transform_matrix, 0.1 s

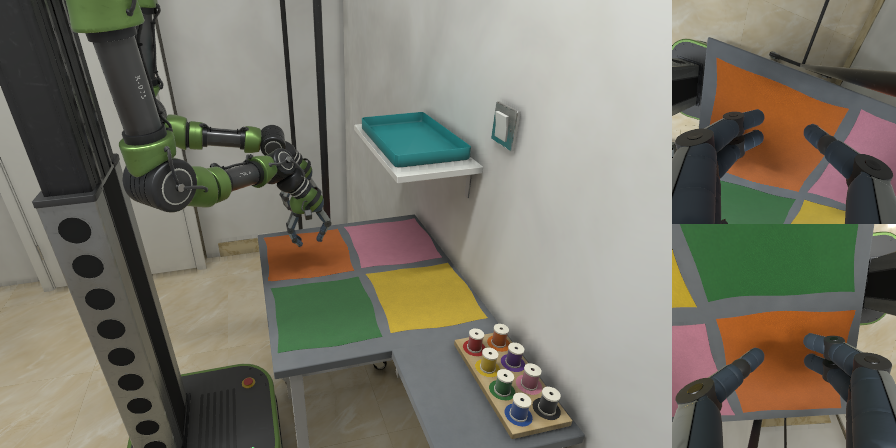R 395 26 120, 0 0 -100, -100 0 0, 39, tips 0 -29 145, 12 28 146, -12 28 147. L 401 233 121, 0 0 -100, 97 24 0, 40, tips 0 29 145, 12 -28 146, -12 -28 146. Base. Camera 263 -1042 777, 17 85 -50, 98 -21 -3
right matrix: -0.004 -1.000 0.000 0.395 -1.000 0.004 0.000 0.026 0.000 0.000 -1.000 0.120; gripper: 0.039; thumb: 0.000 -0.029 0.145; index: 0.012 0.028 0.146; middle: -0.012 0.028 0.147
left matrix: -0.239 0.971 -0.004 0.401 0.971 0.239 -0.003 0.233 -0.002 -0.004 -1.000 0.121; gripper: 0.040; thumb: 0.000 0.029 0.145; index: 0.012 -0.028 0.146; middle: -0.012 -0.028 0.146
base: 0.000 0.000 0.000

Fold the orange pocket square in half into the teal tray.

right matrix: -0.004 -1.000 0.000 0.395 -1.000 0.004 0.000 0.027 0.000 0.000 -1.000 0.115
left matrix: -0.239 0.971 -0.003 0.401 0.971 0.239 -0.003 0.234 -0.003 -0.004 -1.000 0.115
